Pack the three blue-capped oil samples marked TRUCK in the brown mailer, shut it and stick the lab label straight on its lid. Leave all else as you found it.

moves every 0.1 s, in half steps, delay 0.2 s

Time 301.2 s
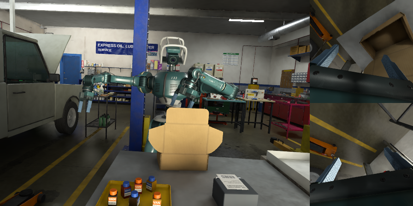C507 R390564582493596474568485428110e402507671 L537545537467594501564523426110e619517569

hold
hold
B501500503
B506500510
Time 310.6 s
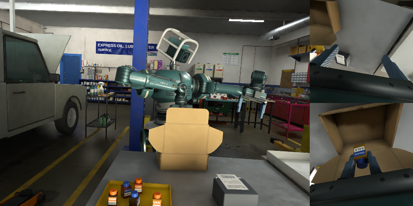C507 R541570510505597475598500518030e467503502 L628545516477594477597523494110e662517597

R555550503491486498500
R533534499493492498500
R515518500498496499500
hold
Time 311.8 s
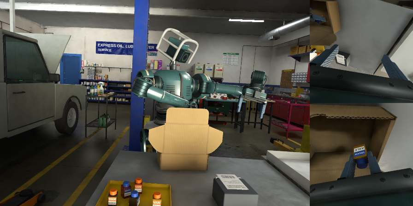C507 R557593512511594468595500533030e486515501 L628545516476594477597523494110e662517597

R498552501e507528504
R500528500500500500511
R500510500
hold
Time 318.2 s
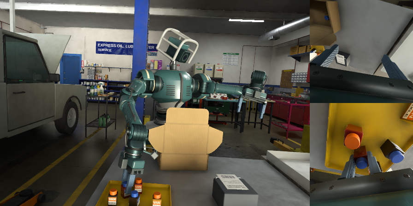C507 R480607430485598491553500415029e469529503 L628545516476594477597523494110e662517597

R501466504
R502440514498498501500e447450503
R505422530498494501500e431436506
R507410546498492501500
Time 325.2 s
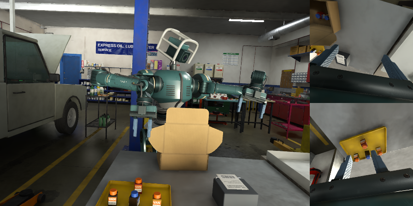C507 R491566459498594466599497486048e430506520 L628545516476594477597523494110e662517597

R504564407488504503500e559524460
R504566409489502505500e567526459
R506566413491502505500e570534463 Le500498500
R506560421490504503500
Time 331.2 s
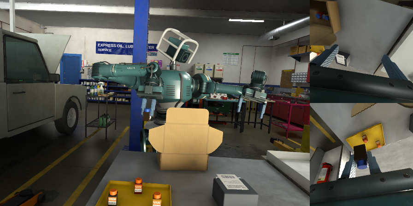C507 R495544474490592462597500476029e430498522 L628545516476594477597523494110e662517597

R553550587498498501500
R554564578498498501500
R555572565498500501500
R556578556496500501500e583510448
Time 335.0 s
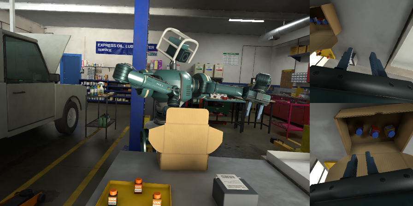C507 R528572514500594465598508521022e462499504 L630547513471592474594521472043e662520597

R518396484511444501500 L508506485487524500500
R518406476510444499500 L508510485489524499500
R517412466510444497500e481482514 L510510485489524499500
R515424452507444496500 L510510485489524499500
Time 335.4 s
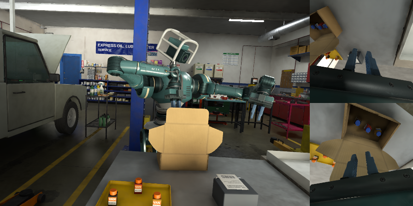C507 R532546511511597477578505562022e452490510 L632549509465589471586517451022e662521597

R513436438506444492500 L510508485487524500500
R511456424505442490500 L510508485487526500500
R511476411503444489500 L510508485489526499500
R511500403500444485500 L510508485489524499500
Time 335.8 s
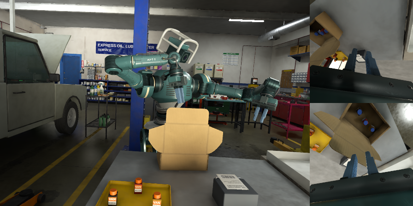C507 R535532502521597489552498586022e449489512 L634551506461587470577513437022e661522595

R512522400499446484500 L510508485489524499500
R513542404499448482500e525540480 L511508486489524499500
R513556411498450480500e528544481 L511508486489524499500
R513568417496452478500e537548478 L509508487489522499500
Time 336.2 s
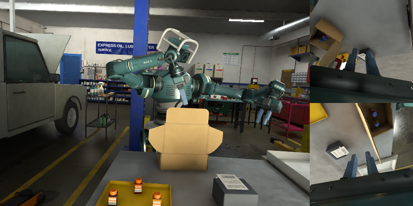C507 R538531479535594505508492599022e452496508 L636553502455585472562507422022e659524592

R514574421495456476500e546550478 L507508489489520499500
R516574426493460477500 L505506490491516498500
R515570437494464479500 L504504493494512500500
R510554455494472485500 L503502495496508499500
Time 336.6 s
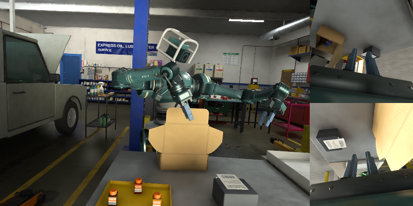C507 R541545462547587517473495596022e460506504 L638555500451583473548500412022e658525589

R506536471495484491500 L503502497
R504516486496492495500 L502500499500502500500
hold
hold
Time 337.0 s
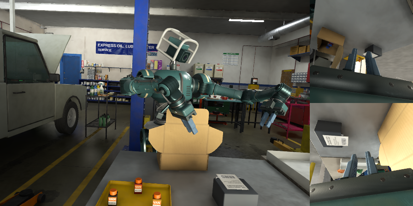C507 R543555453552582523457502590022e470514501 L639555499449582473544497410022e657525587

hold
B499500499
B495502491
B487505476
B477509459
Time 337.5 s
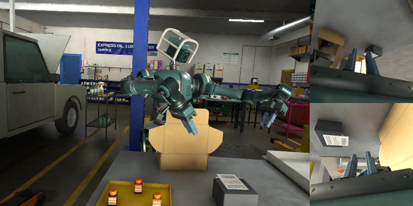C507 R543555453552582523456502590022e471514501 L638555499449582474543498410022e657525587

B470513445
B465515436
B463516432
R500500500 B464515433
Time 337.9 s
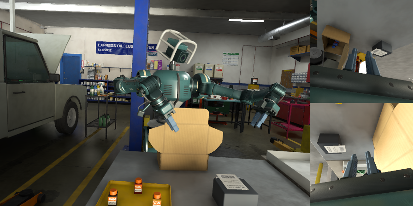C507 R526555462554582518466502594022e460514518 L626555497447582479533498406022e654525582

B468514440
B474511451
B482508465
B491504482
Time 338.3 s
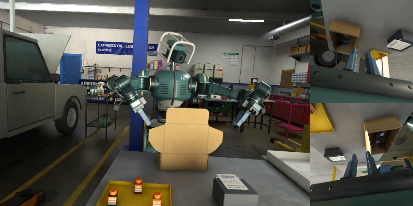C507 R496555484557582505487503599022e444514550 L601555497443582491512498401022e647525575

hold
hold
hold
hold
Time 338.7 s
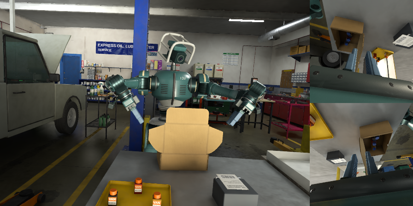C507 R490555490557582503492503600022e440514561 L596555498443582494508498400022e644525573

hold
hold
R508510500 L493510498
R516520499 L486520496
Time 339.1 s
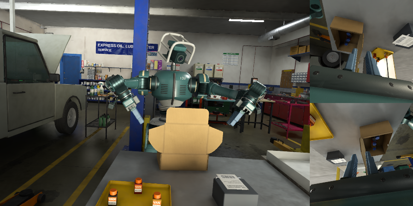C507 R490555489557582503492502600022e440514561 L596555498443582494508498400022e644525573

R525528499502500499500 L478530496
R529534498502502499500 L475536495
R531540499 L471542494502500499500
R531542499500500500497 L469544495502500499497
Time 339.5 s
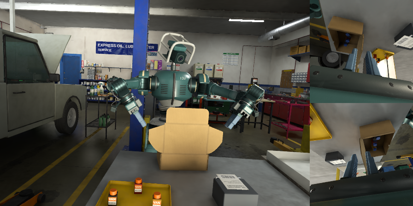C507 R493559489557582503492502600022e442516560 L593559497443582494508498400022e643527572

R527538500500500500496 L472538496
R521530502 L479532498500500500497
R512518505500504500497 L488518501499496502500
R506508505499510498500 L493506506499490502497
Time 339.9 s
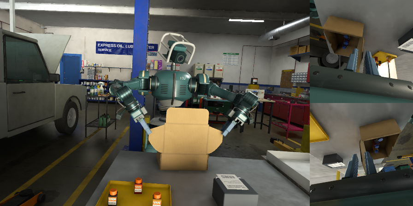C507 R499567489557582503492501600018e445520559 L587568496443582495507499400019e640531571

R501502510499522496497 L496500514499478504500
R501500518498534494500e439498535 L495500518499464504497
R501500525500544494497e431490543 L493502525500456506500
R504500526500550492500e436492544 L491500528498452509497e546500551
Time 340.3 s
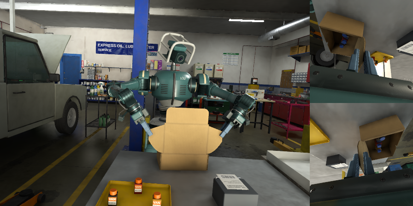C507 R501570491559581496504502600012e441522561 L585570498443581487519498402010e642533574

R508500527498550492500 L489500526498450509500
R512500526498550492500 L484500524496450507500
R516500525498550492497 L480500523496450507500
R520500525498550492500 L478502523497450509503
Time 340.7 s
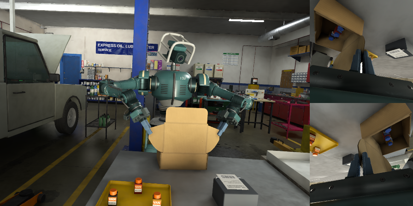C507 R502570497557578474539502592008e427520570 L583571503448578466553498415006e652534584

R519500522496550493506 L479502521496450507500
R523498520495550491500 L476502518496452507500
R524500518495550491500 L473502514496450507500
R525502515496550493497 L472504512495450506497
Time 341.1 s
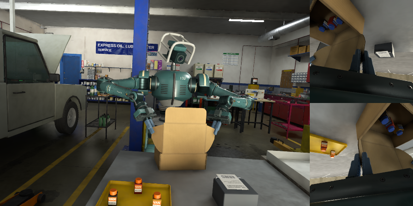C507 R506570502546574452570502571008e422517575 L579570508461574445580498440007e655534589

R527500513494550495500 L471502509495450504500
R529500512494550495500 L472502504495448504500
R527500507494552495500e555522459 L473502502495448504500
R528500504495550497500e566518454 L473502500497450503500
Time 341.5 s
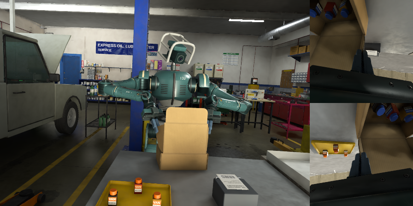C507 R511570505528571435591501541003e426521572 L573571510482570431596498473002e650541586

R530500504498550499496 L472502498499450502500
R526502505497546497500 L473504500497454503500e420524457
R518508511487532498500 L479510508488470501500e453518481
R508516519475514499508 L489516518477486499500
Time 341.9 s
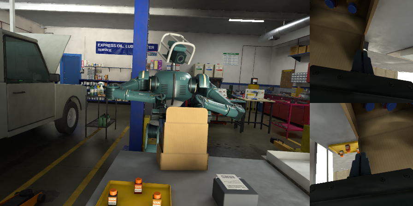C507 R516570506503568427600500504002e439526563 L568571510509568427599500512002e635550576

R503522524468504499500 L492524523470496498500
R499526523466500499500 L495526525468500497500
R500528521465500500508 L496530522468502497500
R500530521465500502500 L498532521465502496500
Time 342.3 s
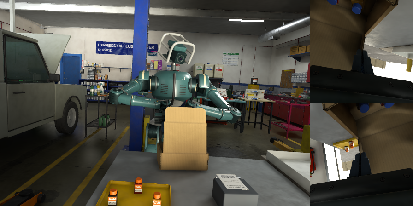C507 R518573510497554416600496493003e445533561 L566574514518553417597503523002e629555575

R499530519465500502500e511536509 L497532520465502496500
R497532518465498502500e511534509 L499534517467504495500
R496532514468496503500e510532512 L500534515469506495500e506514519
R495528512470492505500e505528511 L502532514473508493500e507508517
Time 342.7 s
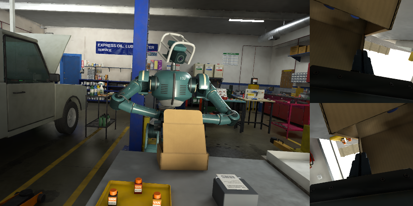C507 R517579515497530405600493495003e446541564 L565579519518530406598507521002e630561582

R493518506479490508500e496510507 L505522509483512491500
R492510502491488511500e487494504 L507512504495514489500
R494504500497492509500 L504506501500508492500
hold
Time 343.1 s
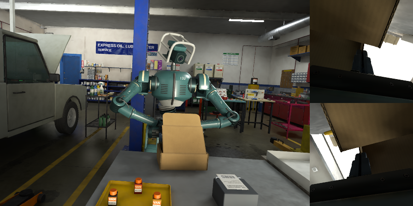C507 R516584517503513401600495502003e446546566 L566584521513512402599505513002e632562585

L500504500
hold
R501500498499500502517
hold
hold
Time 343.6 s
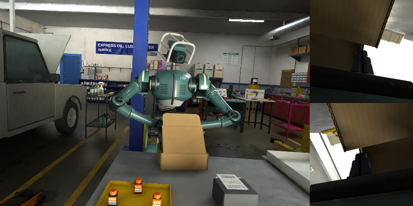C507 R516584517505512401600497505003e445545567 L567584521511512401599503511002e634561586

hold
R498502499
R497500511
R498498528
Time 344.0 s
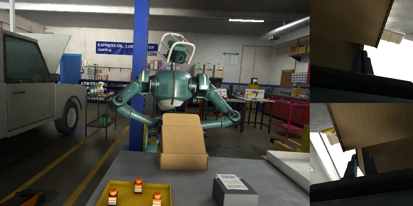C507 R516584517506512401600498505020e445545567 L567584521511512401599502511002e634561586

R497494553502500501500
R498490570506500507500e495506506
R504482563516496518500e498488494
R511472545526492532500e501470483
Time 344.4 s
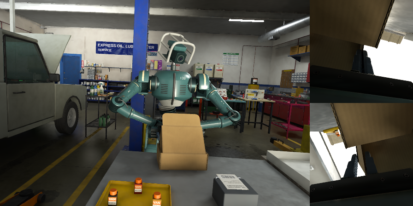C507 R515583523506513401600498505020e444546568 L567584521511512401599502511002e634561586

R516460533532490538500e505458475
R519454530535486540500e510450472
R524448524537482539500e514444471
R525446522537480539500e521440471
